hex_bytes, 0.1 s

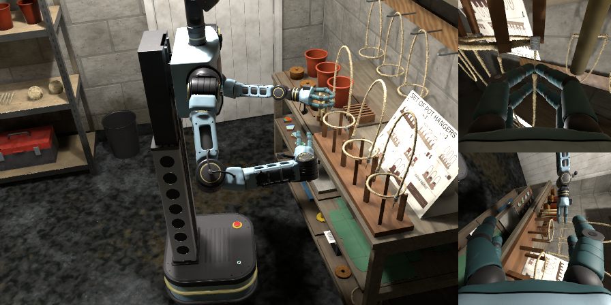R 189 1004 1364, 2 38 92, 20 -91 37, 112, tips 19 -66 131, 19 66 131, -19 66 131, -19 -66 131. L 359 999 1709, 92 0 -38, 38 -1 92, 0, tips 18 8 131, 19 -8 131, -19 -10 131, -19 10 130. Base. Camera 1931, -4 59 81, 100 7 0

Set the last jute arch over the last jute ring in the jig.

800800800800800800000800800800800800800800800800800800800800800800800800800FFF8008248098007F380D8007DA800800826800800800800
